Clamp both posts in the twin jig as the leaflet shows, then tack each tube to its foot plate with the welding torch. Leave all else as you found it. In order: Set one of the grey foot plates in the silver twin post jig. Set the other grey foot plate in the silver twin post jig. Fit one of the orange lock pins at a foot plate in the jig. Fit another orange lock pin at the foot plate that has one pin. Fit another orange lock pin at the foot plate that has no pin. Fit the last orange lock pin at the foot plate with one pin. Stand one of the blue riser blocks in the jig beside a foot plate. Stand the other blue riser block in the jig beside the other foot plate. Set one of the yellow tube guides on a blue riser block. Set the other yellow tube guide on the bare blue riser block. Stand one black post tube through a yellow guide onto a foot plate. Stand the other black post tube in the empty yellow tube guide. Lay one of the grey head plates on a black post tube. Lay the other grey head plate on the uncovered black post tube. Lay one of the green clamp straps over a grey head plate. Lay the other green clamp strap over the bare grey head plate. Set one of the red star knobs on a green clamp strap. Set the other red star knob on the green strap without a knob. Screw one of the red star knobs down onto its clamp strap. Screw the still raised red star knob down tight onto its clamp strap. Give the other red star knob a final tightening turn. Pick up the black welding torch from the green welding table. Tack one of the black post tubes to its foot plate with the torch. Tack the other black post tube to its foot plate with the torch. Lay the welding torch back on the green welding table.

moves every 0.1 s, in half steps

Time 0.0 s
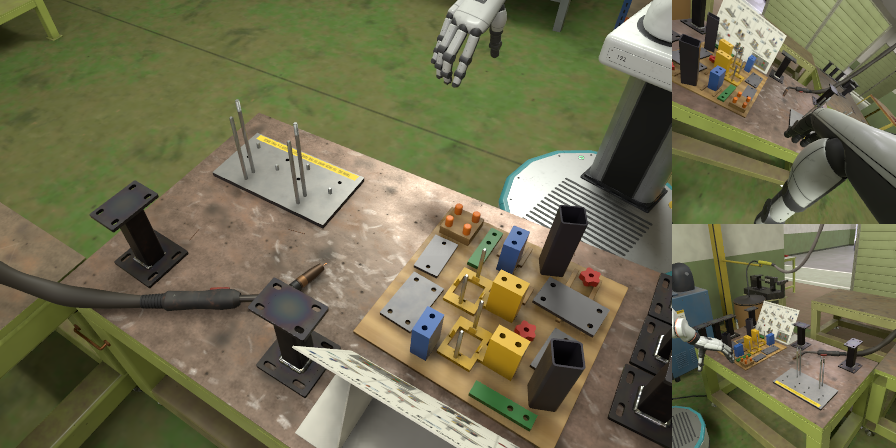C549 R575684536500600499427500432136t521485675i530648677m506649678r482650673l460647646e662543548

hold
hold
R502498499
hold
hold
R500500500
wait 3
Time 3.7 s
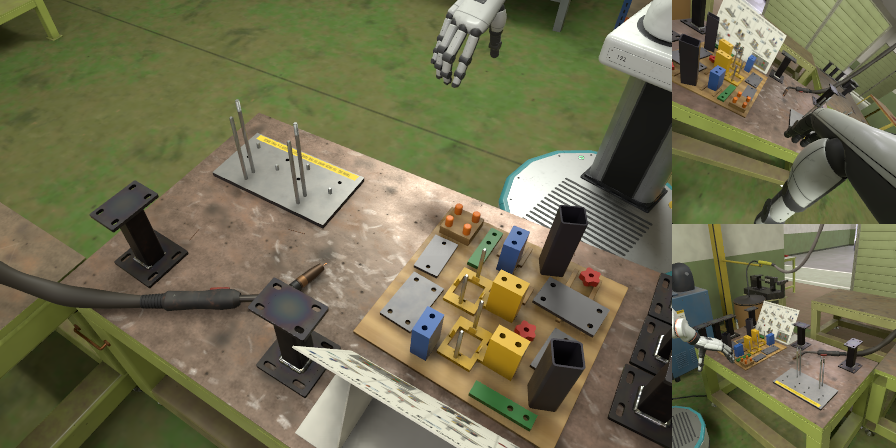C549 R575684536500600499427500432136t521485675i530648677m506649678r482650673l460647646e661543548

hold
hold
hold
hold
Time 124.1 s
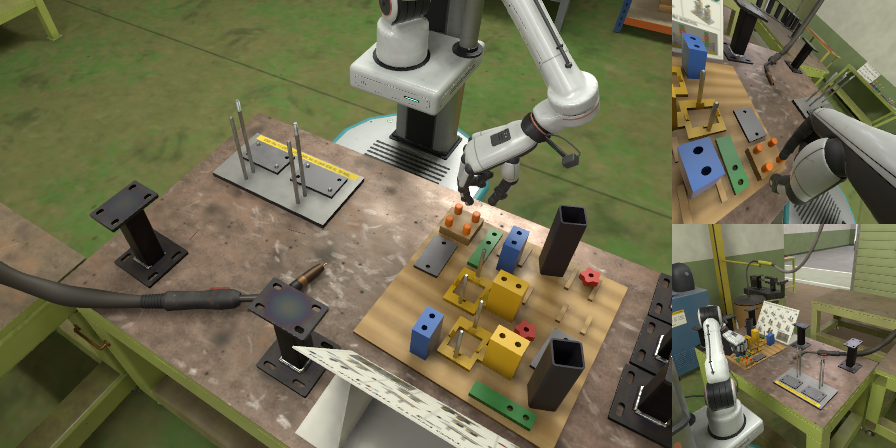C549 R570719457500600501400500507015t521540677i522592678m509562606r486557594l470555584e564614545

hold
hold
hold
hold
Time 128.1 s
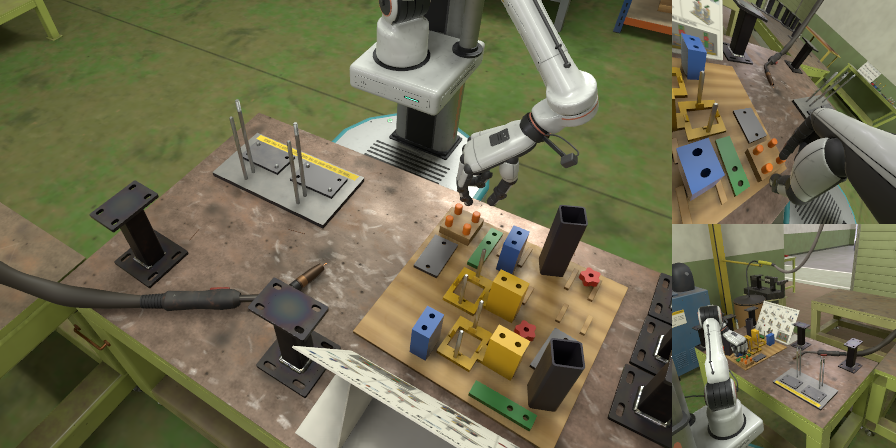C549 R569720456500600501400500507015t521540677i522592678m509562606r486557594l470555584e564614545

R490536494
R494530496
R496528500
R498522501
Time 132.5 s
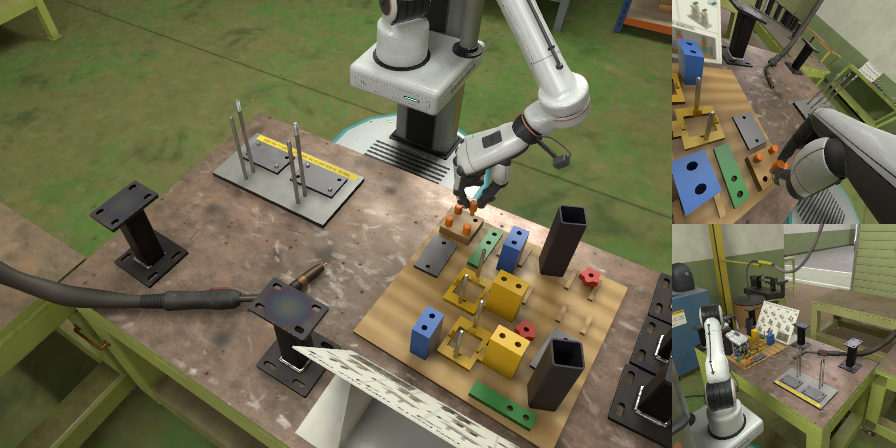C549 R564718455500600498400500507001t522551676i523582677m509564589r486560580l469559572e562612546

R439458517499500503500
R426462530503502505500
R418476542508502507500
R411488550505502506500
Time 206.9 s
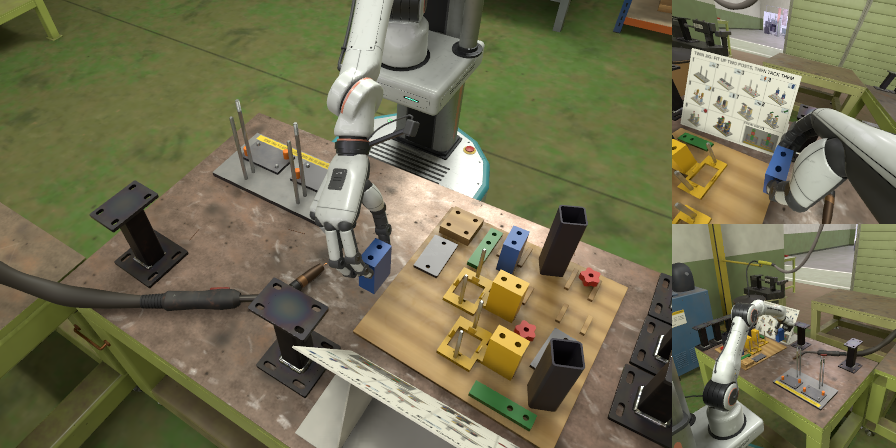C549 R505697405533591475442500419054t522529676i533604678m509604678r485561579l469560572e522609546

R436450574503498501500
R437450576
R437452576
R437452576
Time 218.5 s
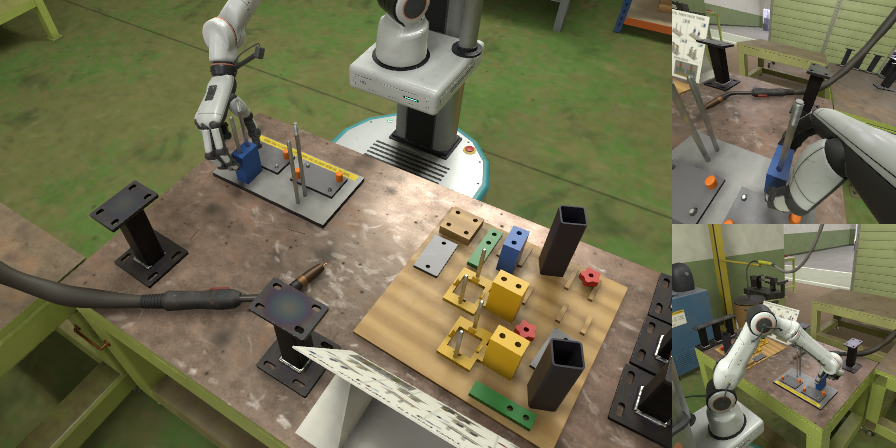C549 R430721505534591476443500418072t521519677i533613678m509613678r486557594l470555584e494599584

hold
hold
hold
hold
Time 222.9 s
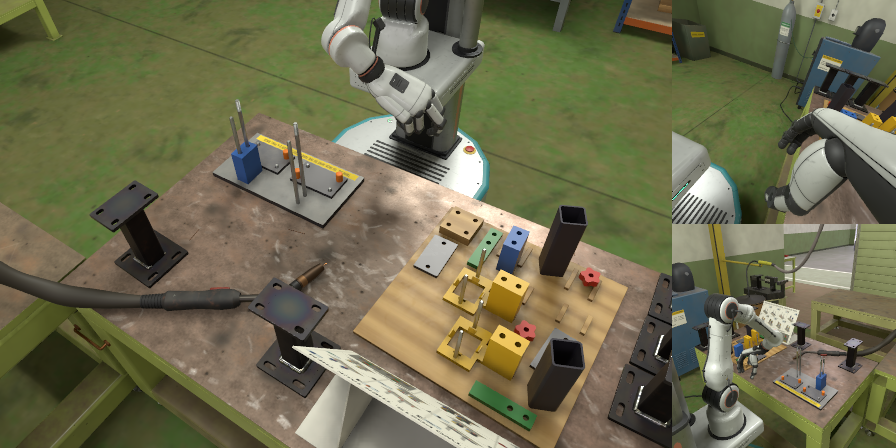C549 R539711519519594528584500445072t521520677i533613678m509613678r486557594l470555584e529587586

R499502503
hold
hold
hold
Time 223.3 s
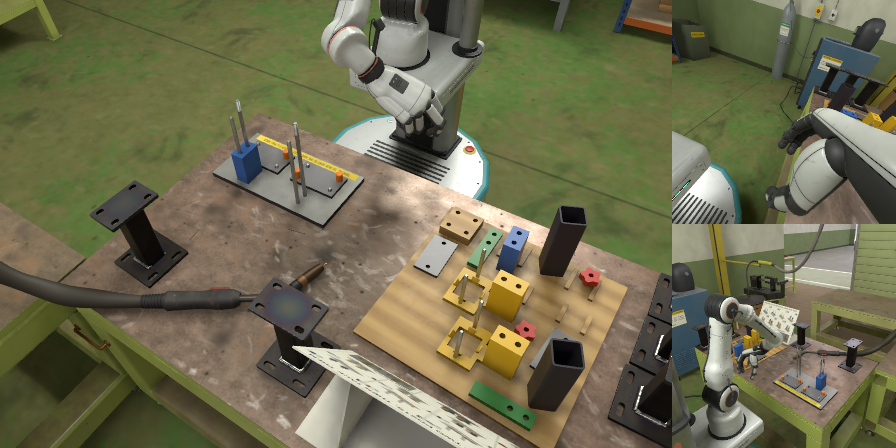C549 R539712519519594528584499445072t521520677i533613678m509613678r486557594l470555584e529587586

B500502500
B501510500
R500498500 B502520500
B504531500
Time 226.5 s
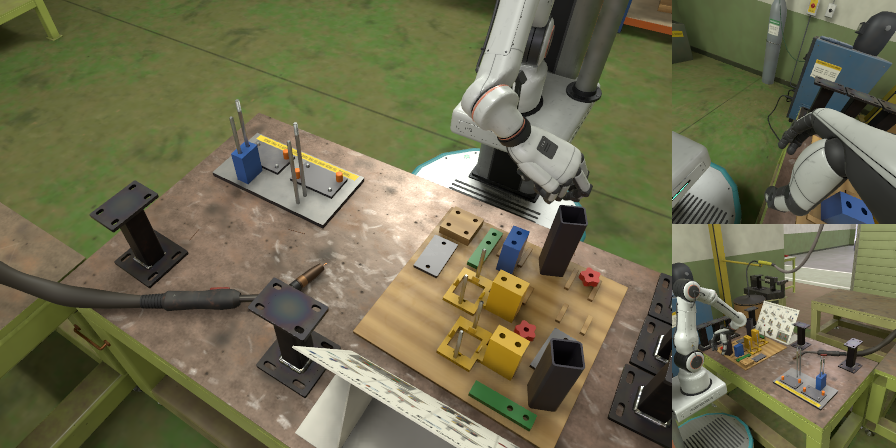C549 R607712461519594528583499445072t521520677i533613678m509613678r486557594l470555584e596587528

hold
R482490495t501502500i500498500m500498500
R461482488497500499500t501508500i500492500m500493500
R438474479496500497500t500501500i500499500m500498500
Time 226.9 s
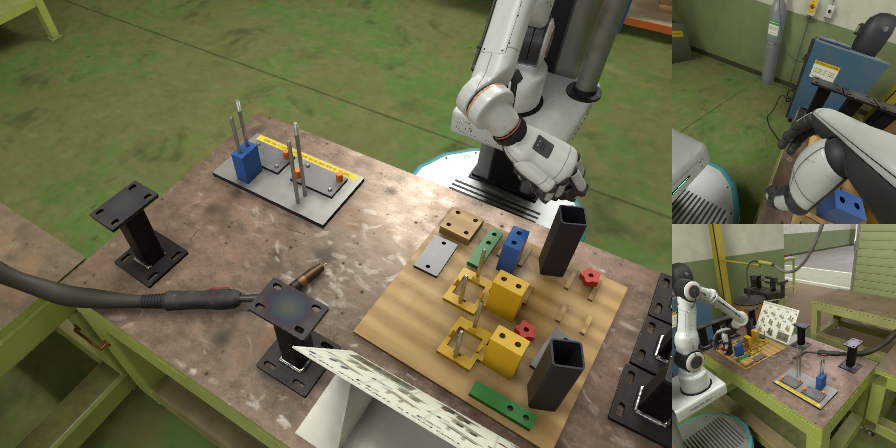C549 R604710460519594528583499445070t521521677i533612678m509612678r486557594l470555584e595587528

R426470472t501511499i500496499m500496499r500500498l500500499
R417470463498500496500t500501500i500498500m500498500r499500500l500500501
R416474452498498496500t500504500i500496500m500496500
R431484440t499502501i500496501m500497501r500500501l500500501
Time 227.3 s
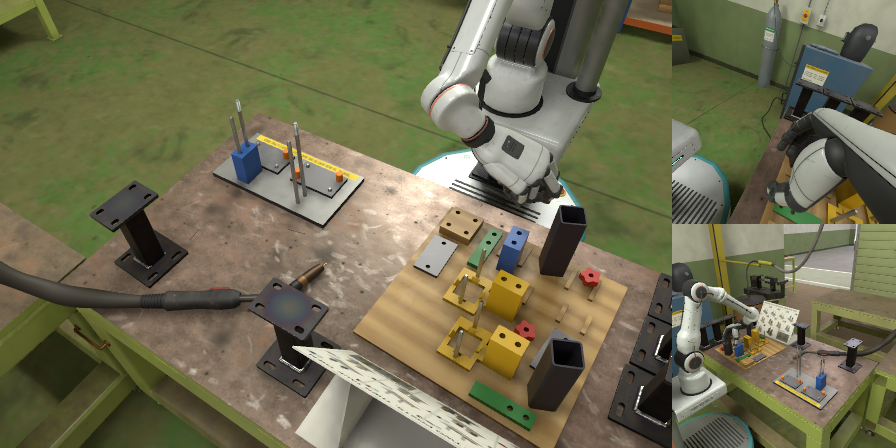C549 R586704450522594525583495445058t522527676i533606678m509606677r486557594l470555585e588590521

R452496430502500499500i500496500m500496500
R477510418504500503500t501513498i500493499m500494499r500500498l501500498
R494520411504500505500t500501500i500498500m500498500r500501500l501500500
R506524421503500505500r500500501
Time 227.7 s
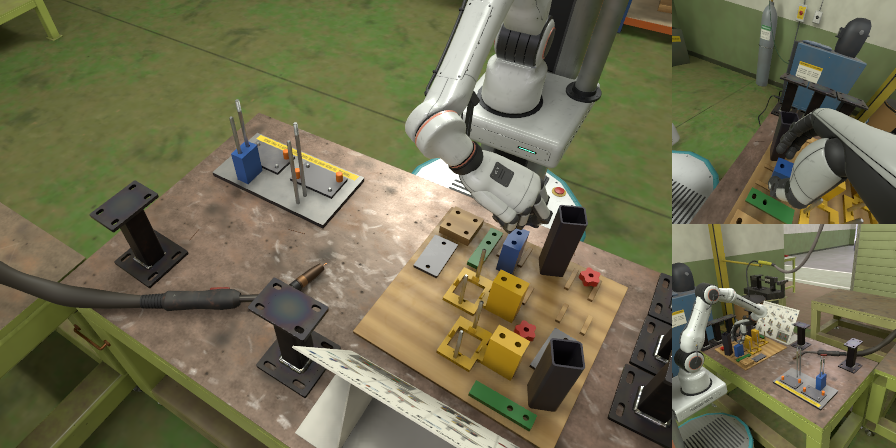C549 R580705433522594528584497445043t522536676i533600677m509601677r486557593l470555584e581598506

R509526442501500506500r500500501
R509526469t500498500
R504526489
R502516499
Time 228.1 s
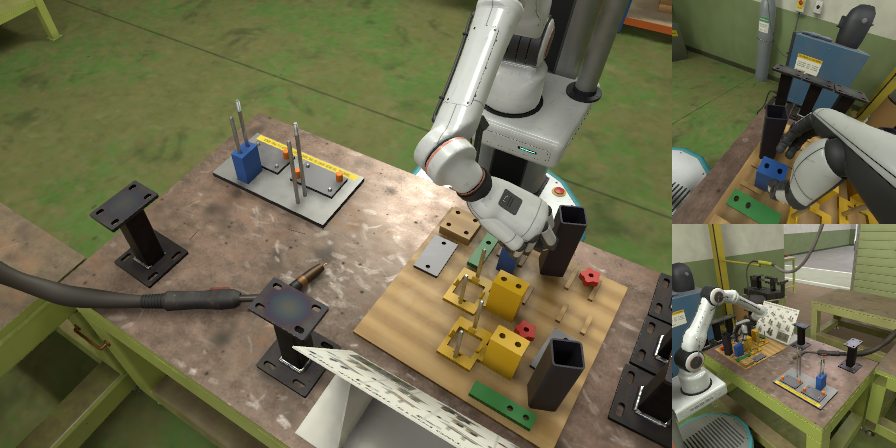C549 R581711425519594529584500445049t521531677i533602678m509602678r486557594l470555585e580602499

R501504502
hold
hold
hold
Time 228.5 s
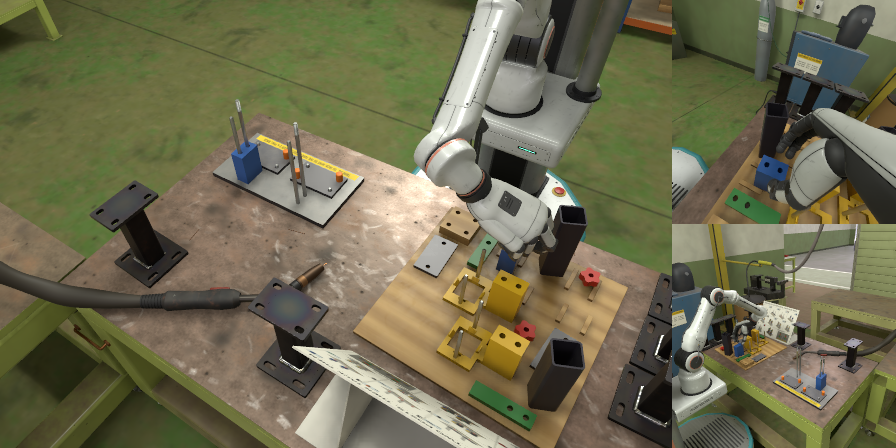C549 R581712425519594528584500445049t521531677i533602678m509602678r486557594l470555585e580602499

hold
R502512499
R504528498
R502534499
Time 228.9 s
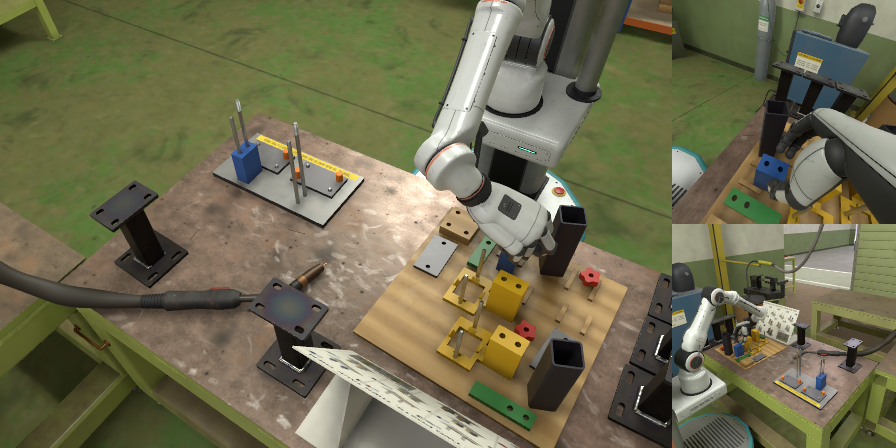C549 R581714425519594528584500445049t521531677i533602678m509602678r486557594l470555585e579603498

R503528501498500501500
R501524502
R501522502
R501512502
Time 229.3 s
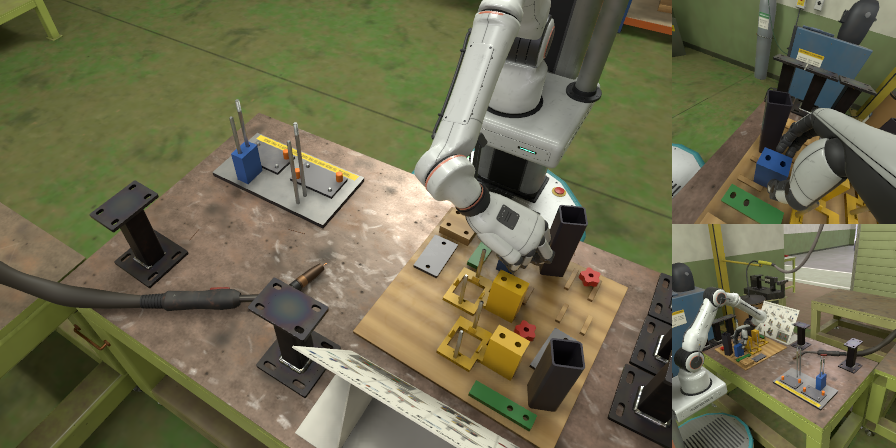C549 R582721424519594528584500445049t521531677i533602678m509602678r486557594l470555585e578605496

hold
hold
hold
Rt500502500i500498500m500499500
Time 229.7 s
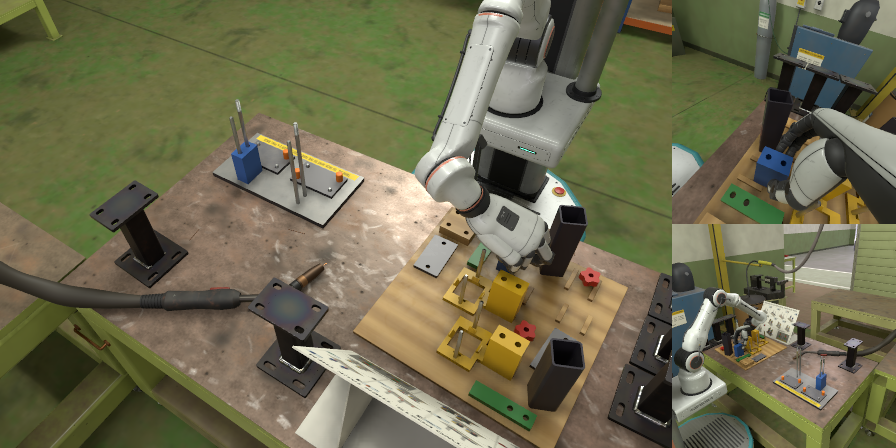C549 R582721424519594528584499445049t521531677i533602678m509602678r486557594l470555585e578605496

Rt500508500i500492500m500493500
Rt500512500i500488500m500488500
Rt500511500i500489500m500488500
Rt500499500m500495500
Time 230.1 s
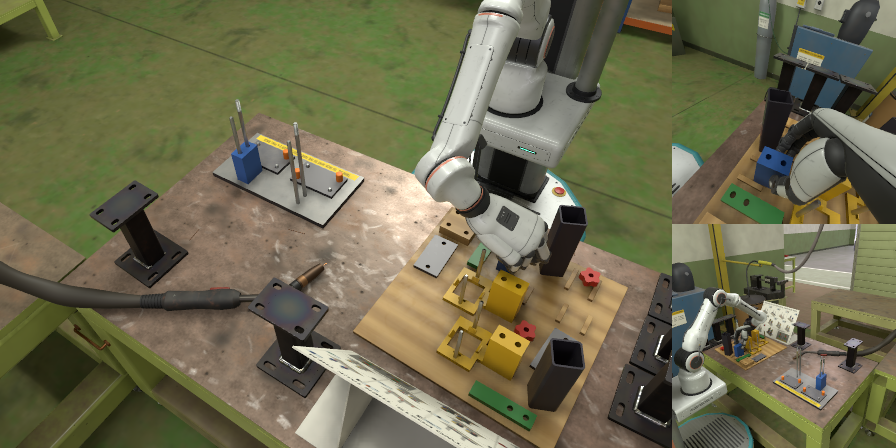C549 R582721424519594528584499445032t521539677i534592679m509593678r486557594l470555585e578605496

Rt500505498i500497499m500499499l500500499
Rt502521494i499490497m500492496r500501496l500501497
R499500503t503536489i498485495m500487494r500500496l501500496
Rt504541485i497480493m499482492r500500496l501501496
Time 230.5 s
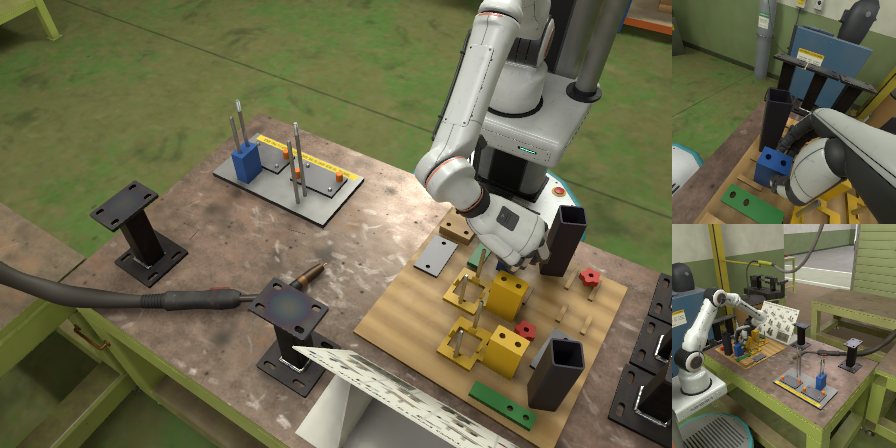C549 R582721424519594528584499445030t522540676i534591678m509592678r486557591l470556582e578605496

R501486502i497479493r500500496l501501496
R501472502m499481493r500500496
R500466500t505538487m499482493r500501496l500501497
R500466500t504535488i497481494m499483494r500501496l500501497
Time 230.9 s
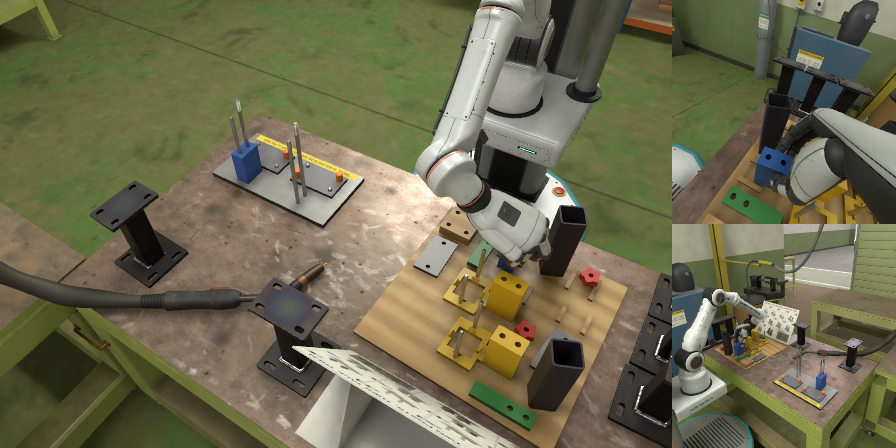C549 R582718424519594528584500445029t521541676i534591678m509592678r486557586l470557578e579604497

R500476500t504533489i497482494m499484494r500501496l500501497
Rt504531490i497483495m499486494r499501496l500501497
Rt504529491i497484495m500486495r499501497l500501497
R499496503t504527491i498485495m500487495r499501497
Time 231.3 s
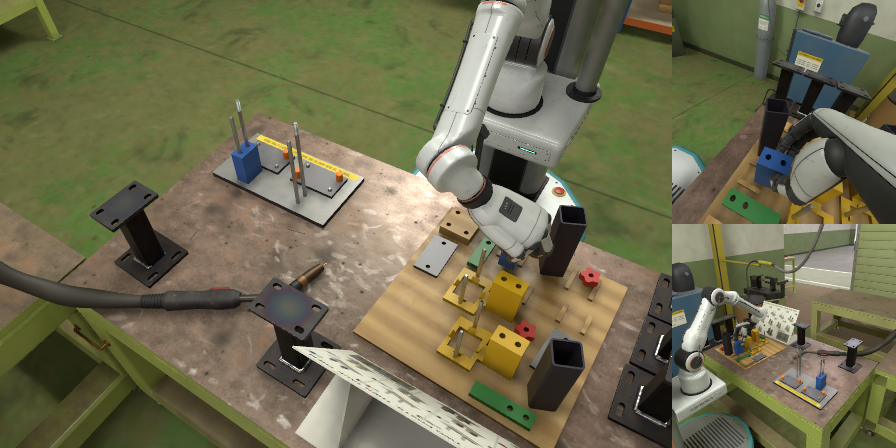C549 R582715424519594528584499445030t521540677i534591679m509592678r486558582l469559574e580603498

Rt504527492r500502498l500501498
hold
hold
hold
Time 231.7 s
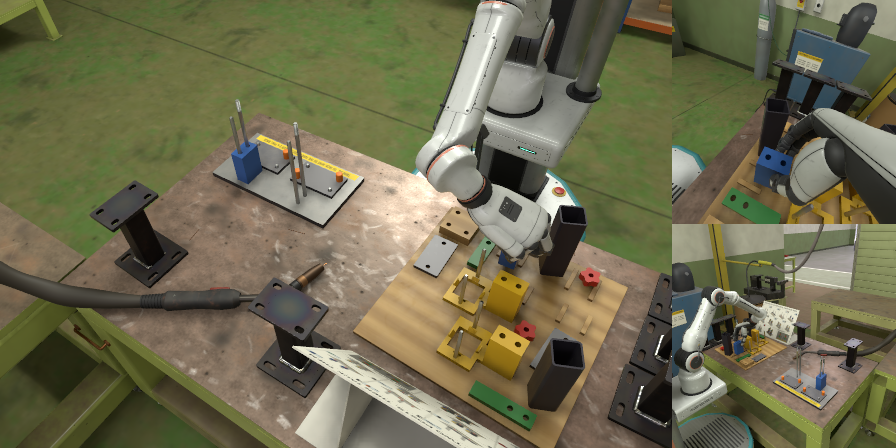C549 R582715424519594528584499445030t521540677i534591678m509592678r486560580l469560572e580603498

Rt504529491m499487495r499501499
hold
hold
hold
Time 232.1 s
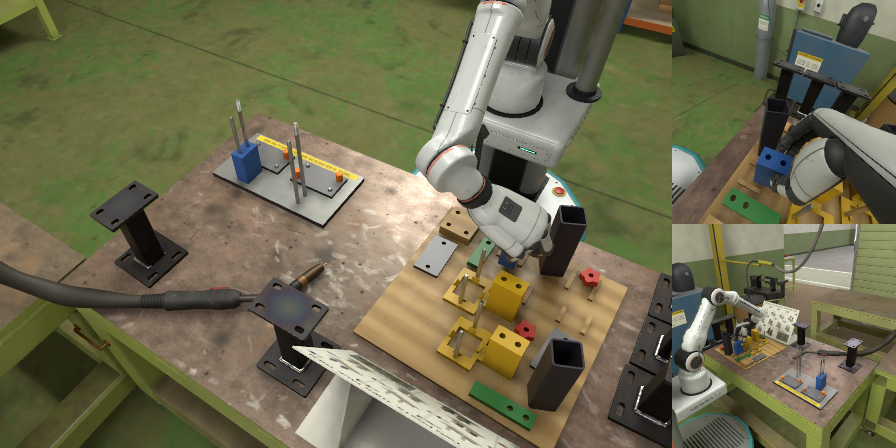C549 R582715424519594528584499445030t521540677i534591678m509592678r485561579l469560572e580603498

hold
hold
hold
hold
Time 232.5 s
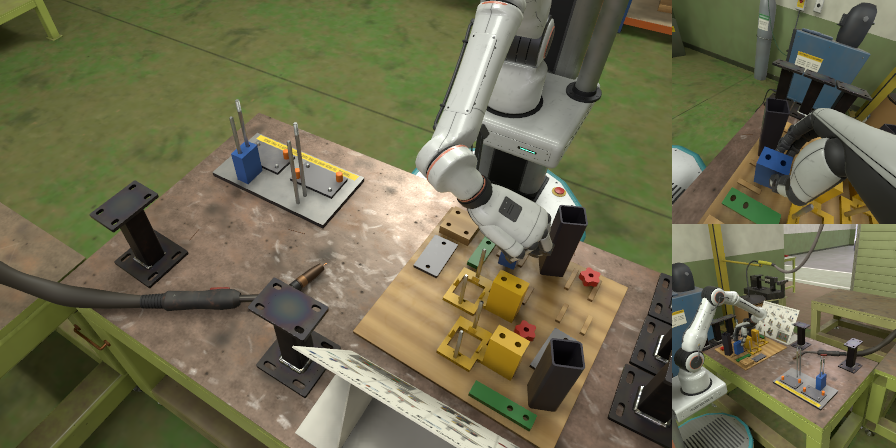C549 R582715424519594528584499445030t521540677i534591678m509592678r485561579l469560572e580603498

hold
hold
hold
hold
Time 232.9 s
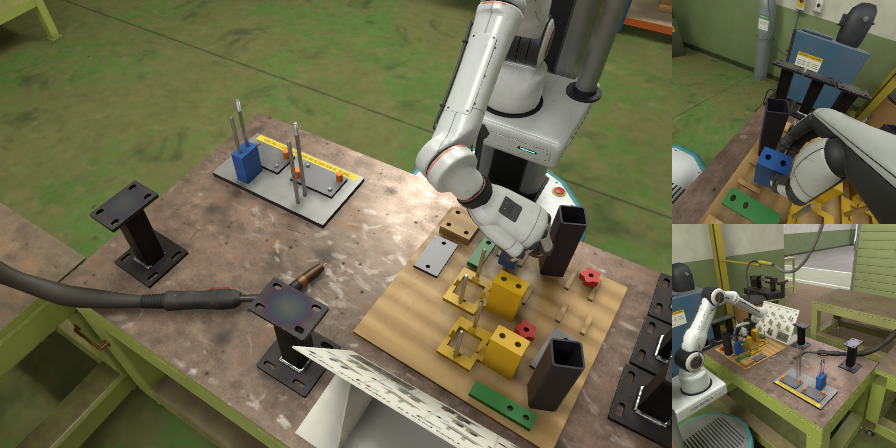C549 R582715424519594528584499445030t521540677i534591678m509592678r485561579l469560572e580603498

hold
hold
hold
hold
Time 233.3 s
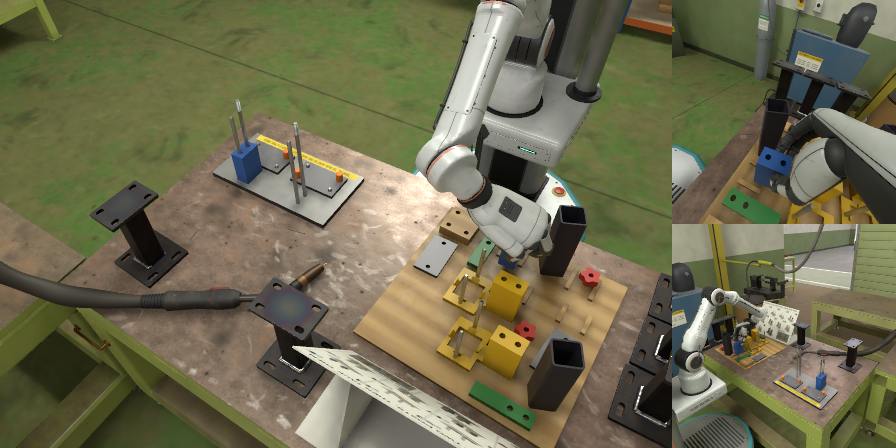C549 R582715424519594528584499445030t521540677i534591678m509592678r485561579l469560572e580603498

hold
hold
R490490507502508499500
R479482512502516499500
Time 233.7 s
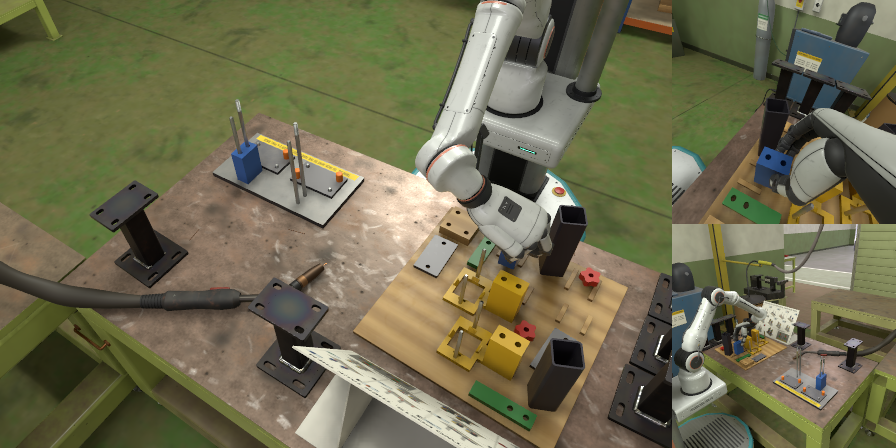C549 R581715425519594528582500443030t521540677i534591678m509592678r485561579l469560572e580603499

R466474521501524497500
R457468526501530497500
R451464531502534499500
R449462532502536499500
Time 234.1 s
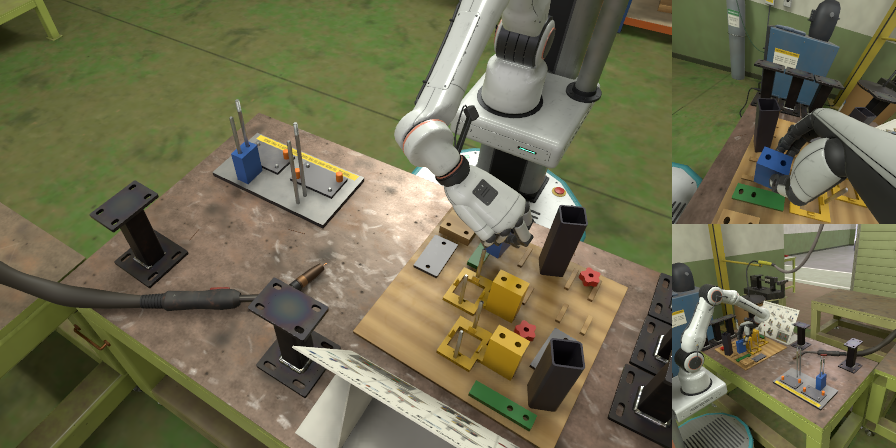C549 R573709429526593524568499427030t521540677i534591678m509592678r485561579l469560572e579598508

R449462532502538499500
R447462533503538501500t505529491i497484495r500501500
R450462534503536501500
R448462535502536499500
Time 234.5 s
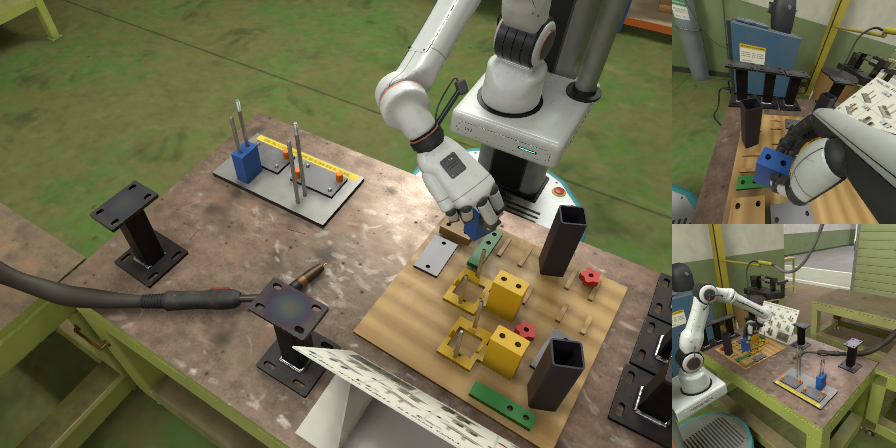C549 R563703434532593517548500412030t522540677i534591678m509591678r485561579l469560572e580593519

R447462533502538499500
R449462532503536501500
R450462534503536501500
R450462534503538501500
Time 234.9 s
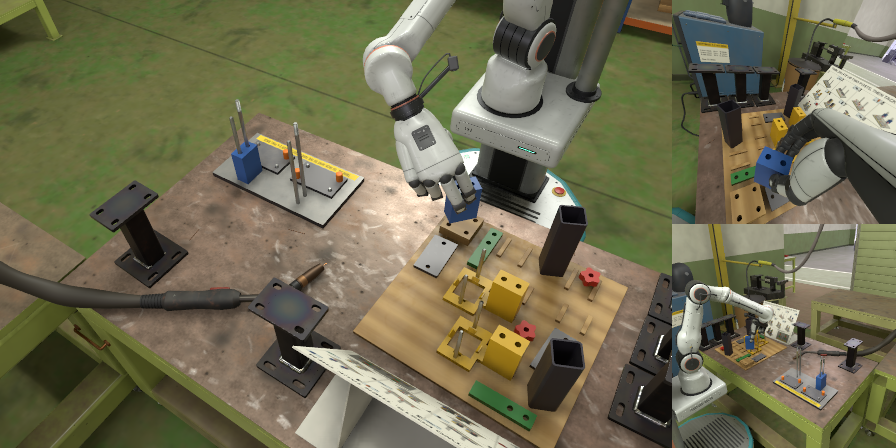C549 R550694441537593507517500402030t522540677i534591678m509591678r486561579l469560572e584589529

R450464534503538501500
R449464532503536501500
R449464532503536501500
R449462532504538503500
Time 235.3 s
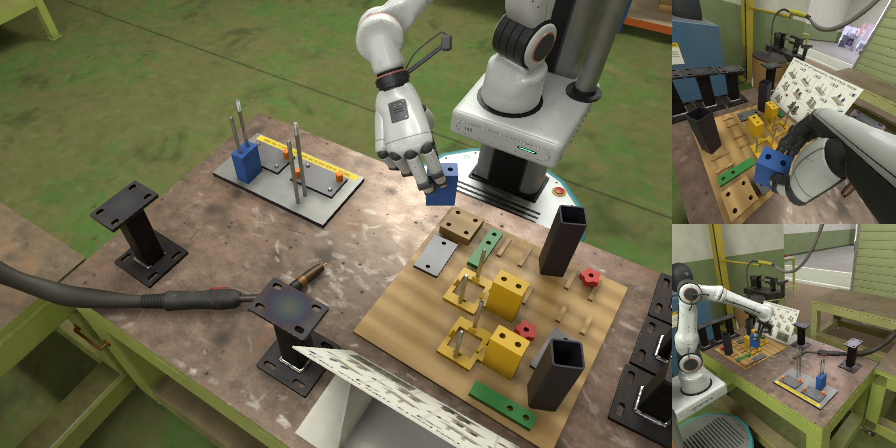C549 R540688447538592498492501400030t522540677i534591678m509591678r486561579l469560572e590587536

R451464533504536503500
R451464533503536501500
R449464532503536501500
R449464532504538503500
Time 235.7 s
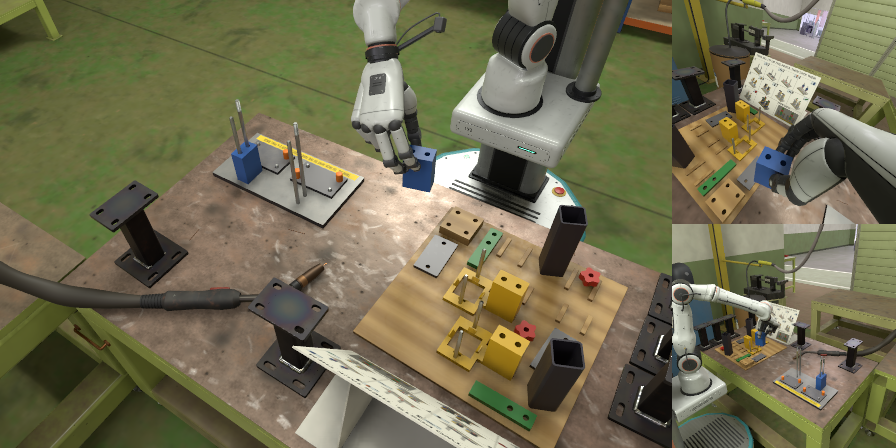C549 R528680454536593488461503408030t522540677i534591678m509591678r486561579l469560572e597585542

R449466532504538503500
R451466533504536503500
R451464531502536504500
R451464531501538502500
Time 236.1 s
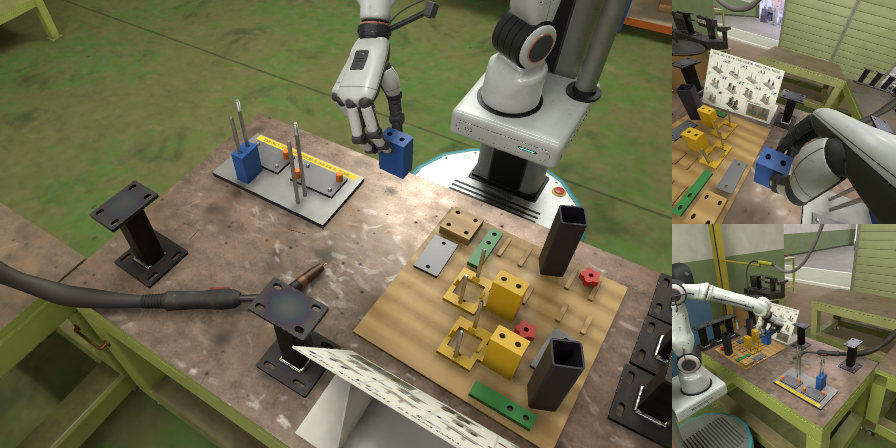C549 R516673460530593480436504423030t522540677i534591678m509591678r486561579l469560572e602585545

R451466531503538501500
R451466531504538503500
R451464528504538503500
R450464529502538504500
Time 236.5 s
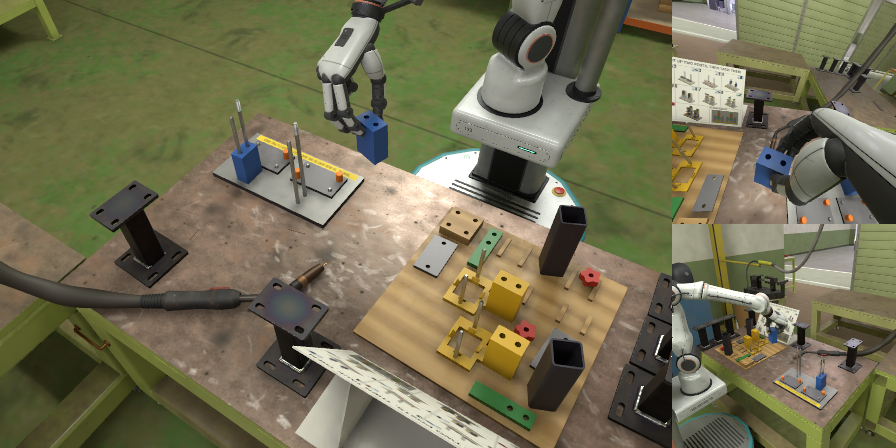C549 R505667466523593473417505445030t522540677i534591678m509591678r486561579l469560572e606585547

R450464529502536504500
R452466530502536504500
R451466528501538502500
R453466527501538502500
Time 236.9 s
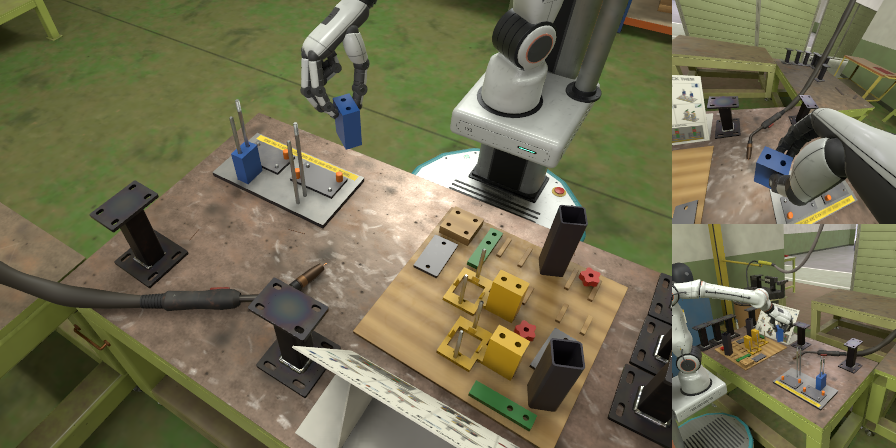C549 R494660472514593467405504470030t522540677i534591678m509591678r486561579l469560572e608585548

R452466526502538504500
R454466525502538504500
R454468525501538502500
R456472524501536502500
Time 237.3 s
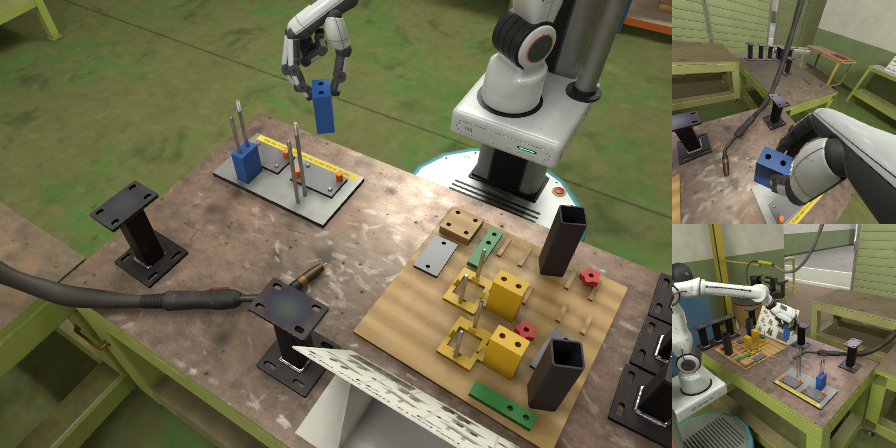C549 R483654477504593464400504499030t522540677i534591678m509591678r486561579l469560572e607585547

R458474523501536502500
R461476521501538502500
R464480518502538504500
R468488516504538503500
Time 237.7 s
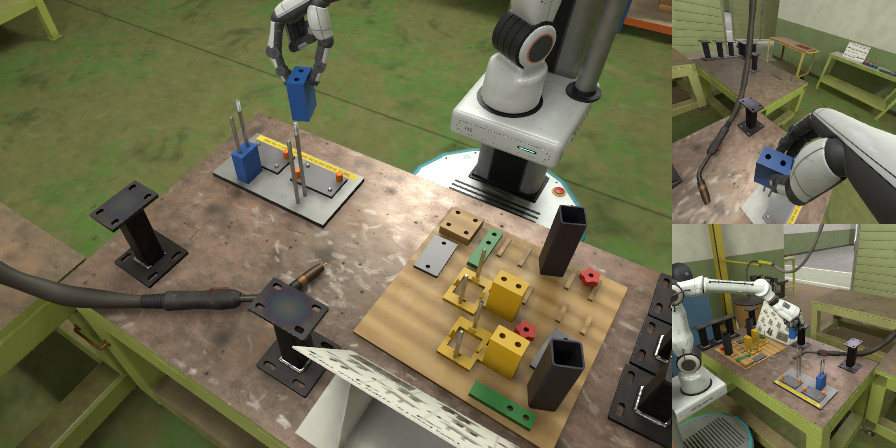C549 R475650481494593464403504524030t522540677i534591678m509591678r486561579l469560572e604585546

R471496514504538503500
R477504511504536503500
R486518507504530503500
R492528502504524503500
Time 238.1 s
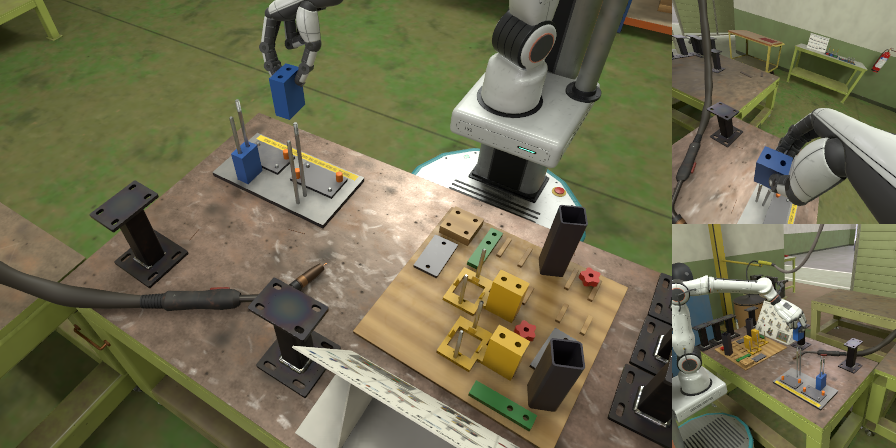C549 R468652485483593469415501552030t522540677i534591678m509591678r486561579l469560572e599585543

R496534500503514501500
R500528500t503529491
R503516501
hold
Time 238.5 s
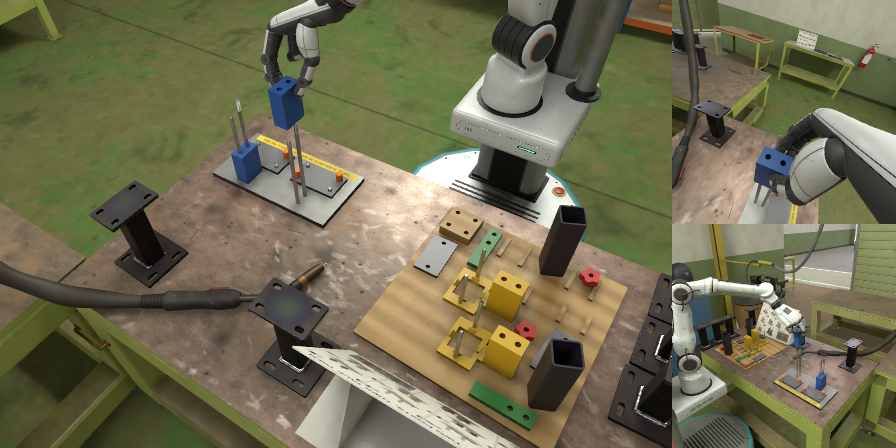C549 R467658485481594471418501557030t522540677i534591678m509591678r486561579l469560572e597585541

hold
hold
hold
hold
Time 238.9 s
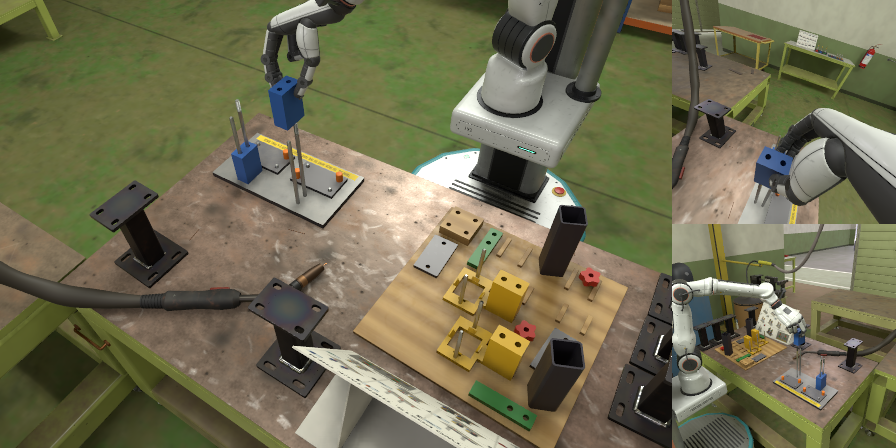C549 R467658485481594471418500557030t522540677i534591678m509591678r486561579l469560572e597585541

hold
hold
hold
hold
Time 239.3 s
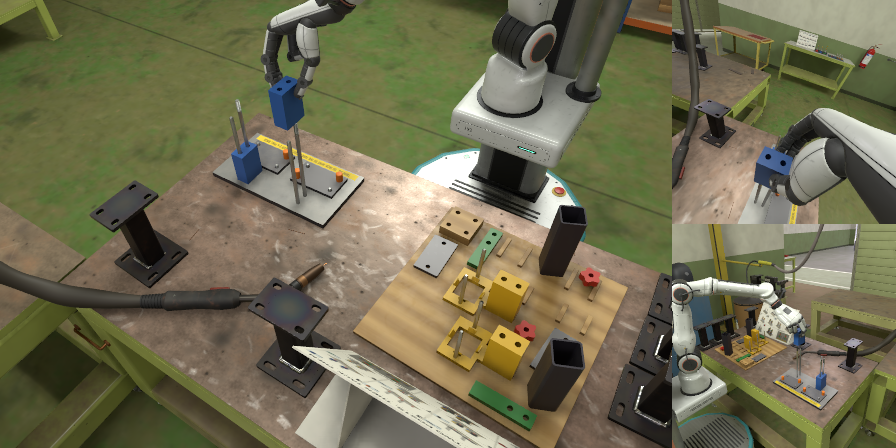C549 R467658485481594471418500557030t522540677i534591678m509591678r486561579l469560572e597585541

hold
hold
hold
hold
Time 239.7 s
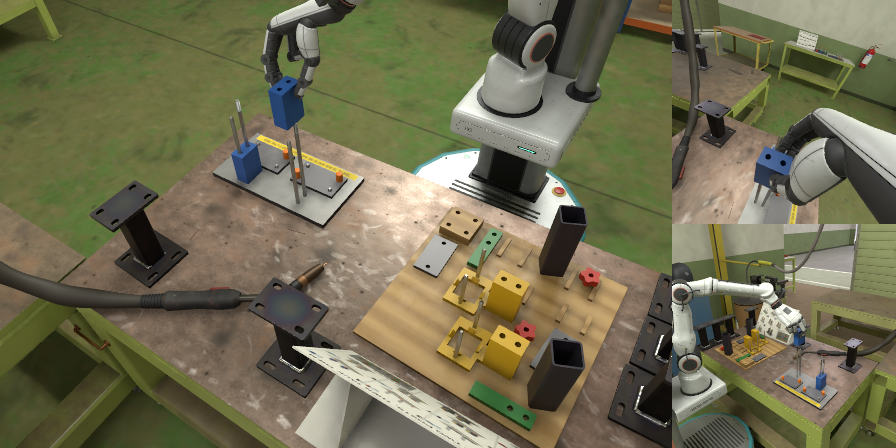C549 R467658485481594471418500557030t522540677i534591678m509591678r486561579l469560572e597585541

hold
hold
hold
hold
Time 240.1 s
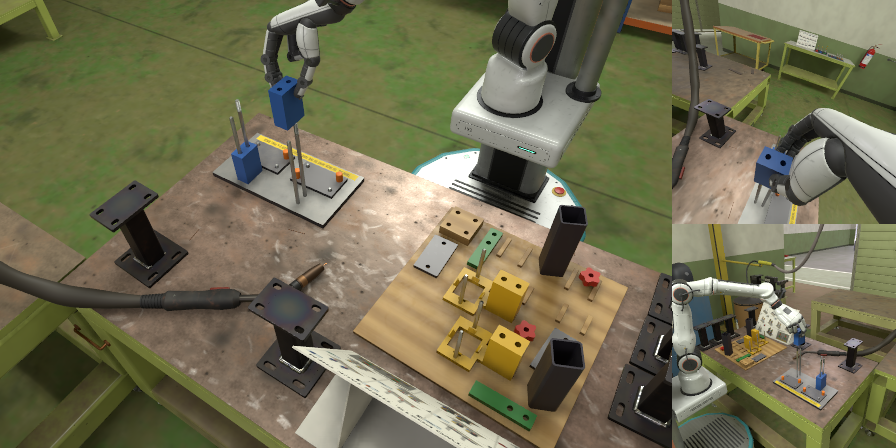C549 R467658485481594471418500557030t522540677i534591678m509591678r486561579l469560572e597585541

hold
hold
hold
hold
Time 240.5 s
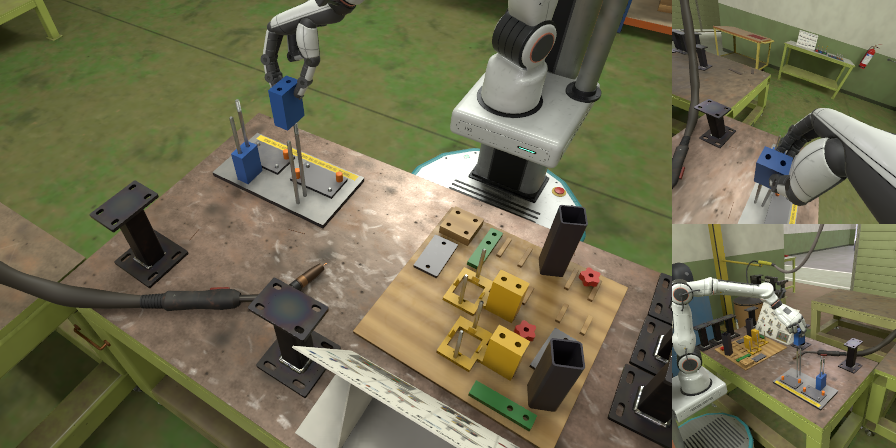C549 R467658485481594471418500557030t522540677i534591678m509591678r486561579l469560572e597585541

hold
hold
hold
hold
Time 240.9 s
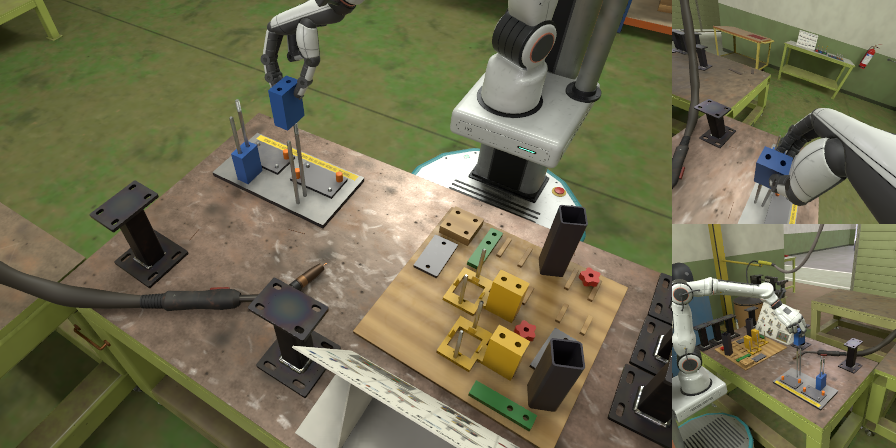C549 R467658485481594471418500557030t522540677i534591678m509591678r486561579l469560572e597585541

hold
hold
R504500500498500501500
R505506502496498502500
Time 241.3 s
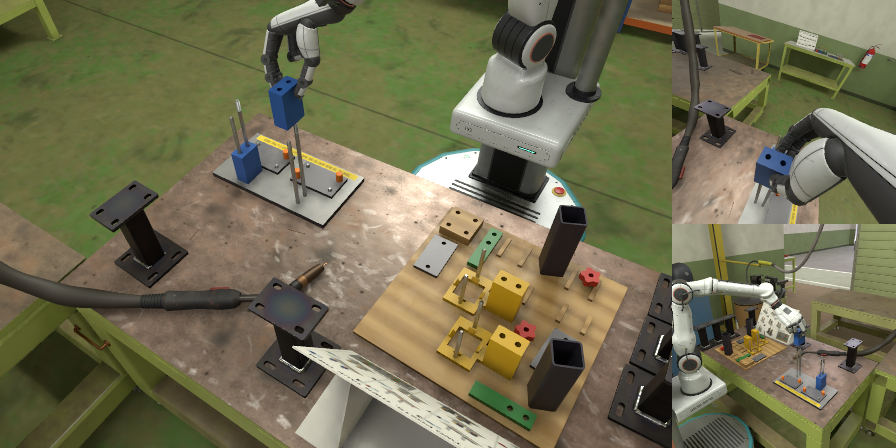C549 R467658485481594471418501557030t522540677i534591678m509591678r486561579l469560572e597585541

R505508502t502529491
R503508501
R501506502
R501506502
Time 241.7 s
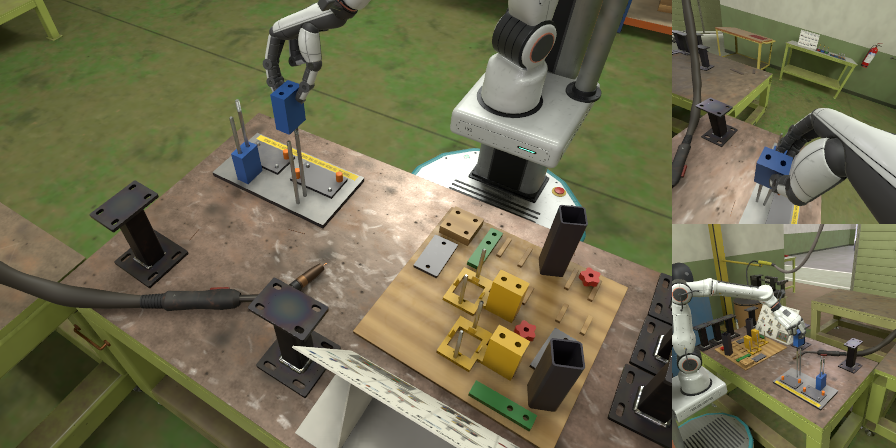C549 R468661485480593470417501556030t521540677i534591678m509591678r486561579l469560572e597585542

R501506502
R503506501
R503504501
R501504502
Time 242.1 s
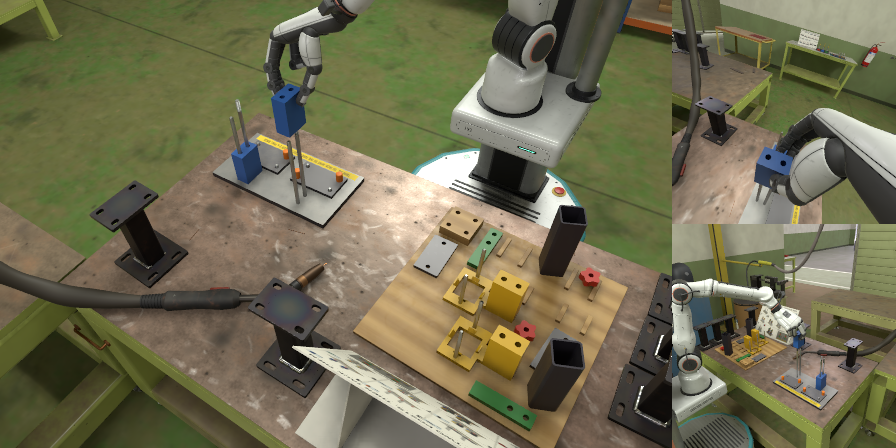C549 R468663485480593470418501557030t521540677i534591678m509591678r486561579l469560572e597585542

hold
hold
R503494501
hold
